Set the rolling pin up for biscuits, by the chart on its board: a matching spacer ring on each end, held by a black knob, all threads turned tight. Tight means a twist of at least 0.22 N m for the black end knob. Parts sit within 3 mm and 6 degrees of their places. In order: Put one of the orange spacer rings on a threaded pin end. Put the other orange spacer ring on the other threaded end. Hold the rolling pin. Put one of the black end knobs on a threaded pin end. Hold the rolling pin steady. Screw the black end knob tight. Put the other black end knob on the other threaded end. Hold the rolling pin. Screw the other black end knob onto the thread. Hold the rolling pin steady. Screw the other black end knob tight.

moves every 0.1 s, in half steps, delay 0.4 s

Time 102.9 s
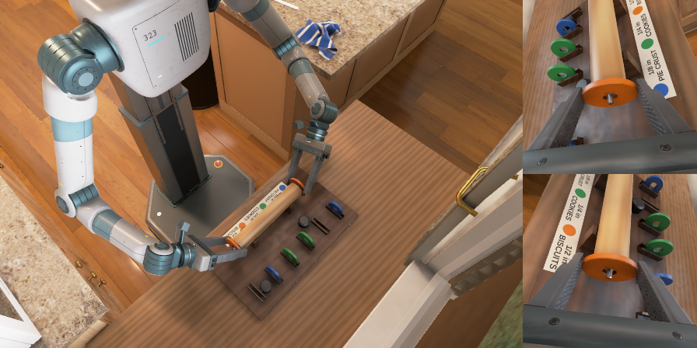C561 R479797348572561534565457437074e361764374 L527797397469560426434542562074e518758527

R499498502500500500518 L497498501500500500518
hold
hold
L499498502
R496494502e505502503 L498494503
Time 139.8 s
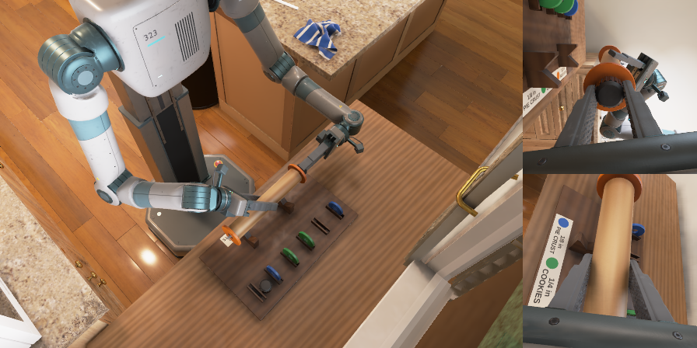C561 R504778375572565525563453439049e384771388 L527775402430500428505400495037e511766507

L498498499402500398500
L500496500404500399500e484508479
L499496502404498399500
L499498502402498398500
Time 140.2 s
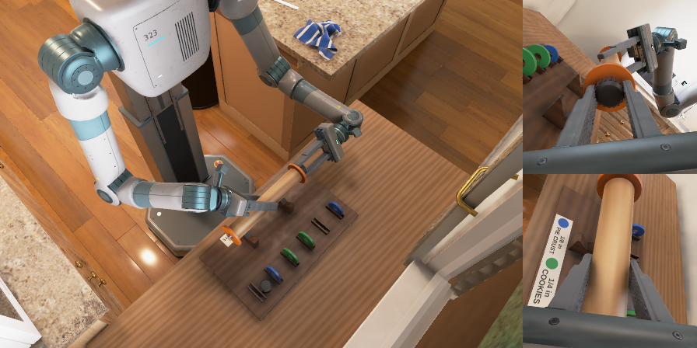C561 R504778376572565525563453439049e384771388 L527775402431500428445435552037e507768503

L497498501402498398500e486504480
L497498501407500402500
L497496501433500428500
R497496501503498502500
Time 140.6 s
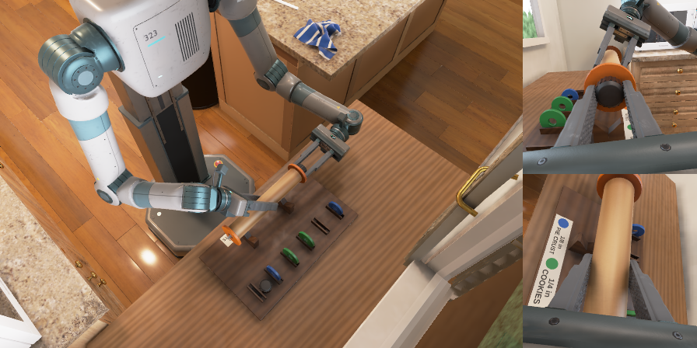C561 R504778376572565525563453439049e384771388 L527775402431500428428501569037e505769500

hold
L499498502
hold
L499498502498500499511
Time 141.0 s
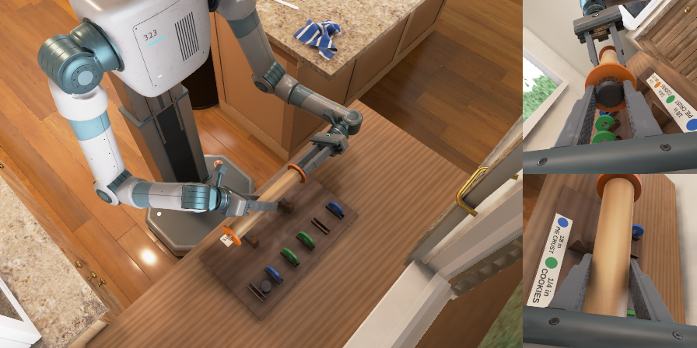C561 R504778375572565524563452439049e384771388 L527775402431500428446566552038e503769498

hold
hold
hold
L499498502
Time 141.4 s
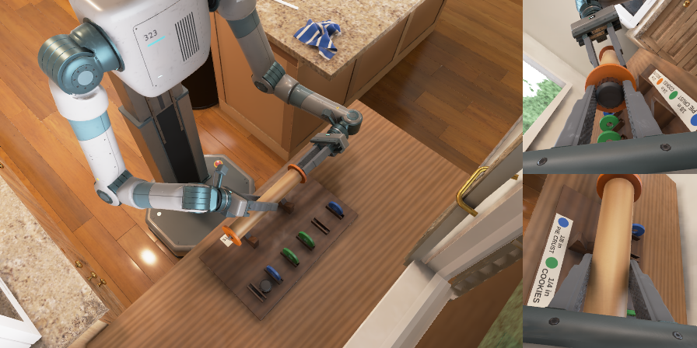C561 R504778375572565525564453439049e384771387 L527775402431500427446567551048e503769498

L503498506
L510498515e516496516
R499502502 L521496524510496499500e528490539
R500512500 L529496529525492501500e528488556
R501532498 L532492524546482504500
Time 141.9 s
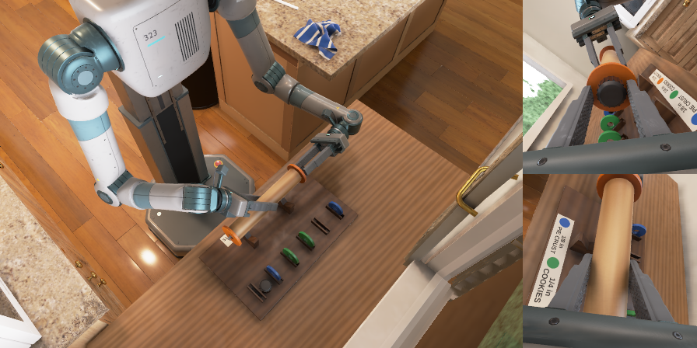C561 R504778375571565526564453439049e385771387 L527775402431500427447568550048e503769498

R503548495 L529490517566472506500
R504560493 L523486509578462509500
R504564493e493502517 L521484503584454507500e519484555
R501558494498502499500 L520484502580450510500e521486535
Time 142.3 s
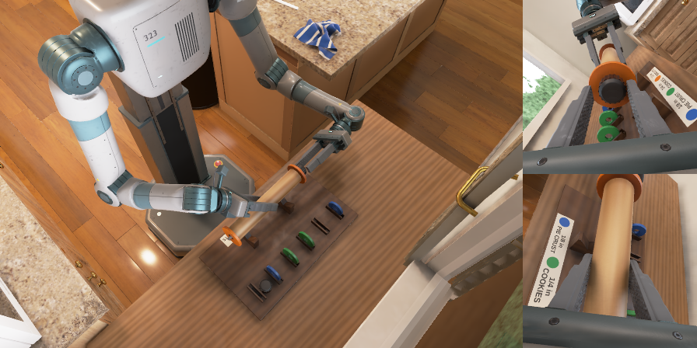C561 R504780375571565526564453439049e384771387 L531775405433506426445563554048e507767506

R500550496 L521484503571448509500e524488514
R499538497 L516488505553458508500
R497530501 L510490503535470504500
R497520501 L503494502518484501500
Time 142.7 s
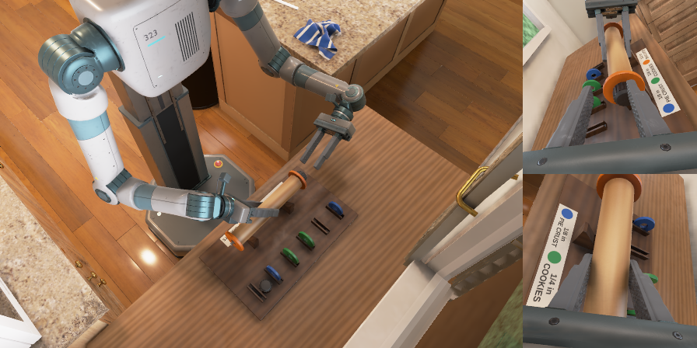C561 R505790374571565526564453439049e382772390 L536773407449539423430533563048e510765516

R497512501
hold
R497500501500500500533
L497498501500500500500
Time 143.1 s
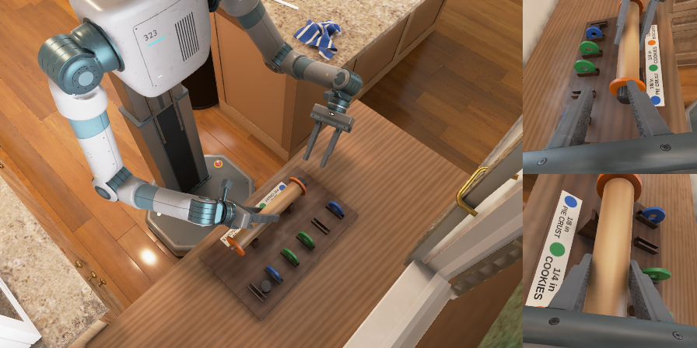C561 R506797374572565525564453439049e381772391 L539772407464559428416513552048e513764517

hold
hold
R497498501 L497500498
R492492502 L490502494499500497500
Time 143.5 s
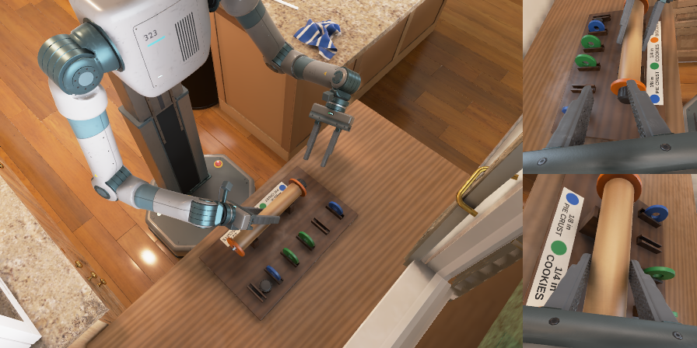C561 R506799374572565525563453439069e381772392 L539771407467562429414511550048e513764517

R485482503 L479508485499502495500
R471464502 L455520469496506486500
R461446500 L435532453493510480500
R455434490500500504500e483494478 L415542439490514473500e440526472
R457432475498502511500 L406546431489514471524e431528467
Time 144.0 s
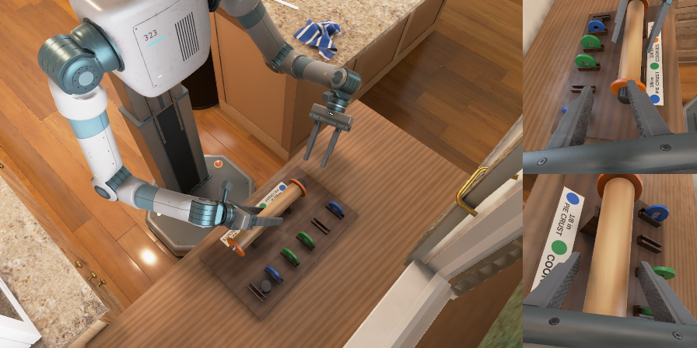C561 R505799374572565525564453439082e381772391 L538772407467562429414512550048e513764516

R471440443496504523500 L400548425490516469500e426526464
R487452416493506535466 L400548425490514469500e430522466
R504466386492508549500 L410546429492514470500e437518465
R512482368490510557500e609436330 L421542437493512473500e445516470
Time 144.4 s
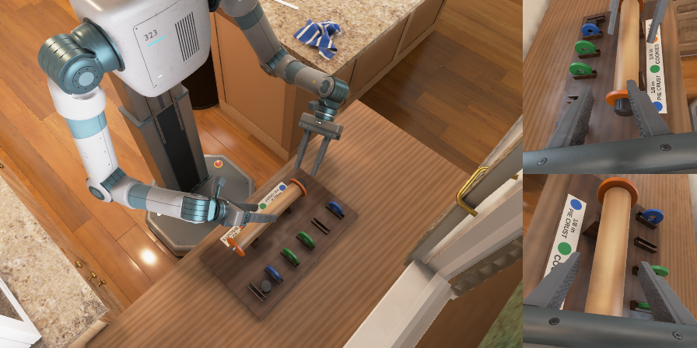C561 R500791374571566524564453439082e377771390 L529777400469563428418522554048e507766514

R517502357487512562500e597402302 L442530452493510480500e461510475
R514522353484512563500e583376298 L463518469496506486500
R511544358482514562500e583370331 L480506486
R507558370483514557500e590386379 L490500497499502497500
